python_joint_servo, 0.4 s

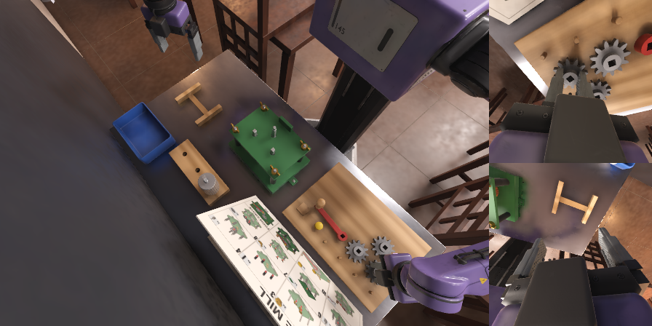R joints 131 55 59 101 -31 -110 42, 497 -274 265, 0 0 -100, 55 -83 0, 94. L joints 137 90 26 105 -69 -88 10, 414 477 33, 0 0 -100, -53 -85 0, 25. Torso joints 780. Base. Camera 633 249 736, -16 -32 -93, -80 59 -6
right.servo_j([2.292, 0.952, 1.037, 1.754, -0.547, -1.925, 0.732])
right.gripper.move(0.094)
left.servo_j([2.395, 1.577, 0.459, 1.839, -1.201, -1.541, 0.167])
left.gripper.move(0.025)
torso.move(0.780)
base.move(0.000, 0.000, 0.000)

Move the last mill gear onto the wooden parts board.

left.servo_j([2.393, 1.574, 0.458, 1.837, -1.200, -1.537, 0.164])
left.gripper.move(0.036)
